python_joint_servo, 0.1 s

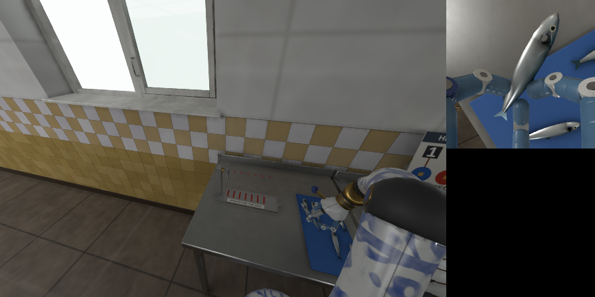R joints 18 27 -10 101 27 66 21, 477 -104 976, 1 38 -92, 46 -82 -34, 18, tips 0 -20 132, 13 8 131, -13 8 131. Torso joints 533. Base. Camera 26 174 1578, 81 21 -54, 25 -97 0
arm.servo_j([0.310, 0.470, -0.180, 1.766, 0.478, 1.145, 0.360])
arm.gripper.move(0.018)
arm.move_thumb(0.000, -0.020, 0.132)
arm.move_index(0.013, 0.008, 0.131)
arm.move_middle(-0.013, 0.008, 0.131)
torso.move(0.533)
base.move(0.000, 0.000, 0.000)

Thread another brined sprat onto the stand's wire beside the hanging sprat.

arm.servo_j([0.423, 0.573, -0.082, 1.628, 0.614, 1.318, 0.135])
arm.gripper.move(0.003)
arm.move_thumb(0.000, -0.014, 0.129)
arm.move_index(0.011, 0.002, 0.128)
arm.move_middle(-0.012, 0.004, 0.129)
